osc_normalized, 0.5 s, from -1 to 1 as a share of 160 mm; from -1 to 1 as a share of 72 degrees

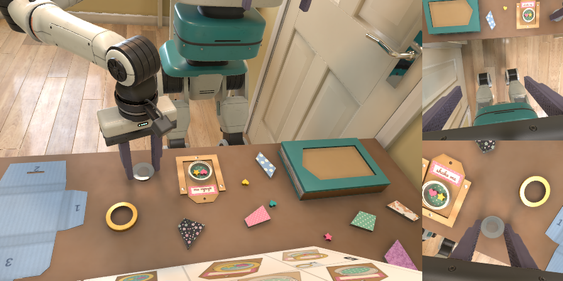R 492 -289 25, 0 0 -100, 23 -97 0, 47. L 319 20 310, 0 0 -100, 0 -100 0, 128. Camera 869 -306 509, -64 28 -71, 26 96 13

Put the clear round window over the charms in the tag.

[-0.003, 0.055, 0.188, 0.000, 0.000, 0.000, 0.33, 0.000, 0.000, 0.000, 0.000, 0.000, 0.000, -1.00]
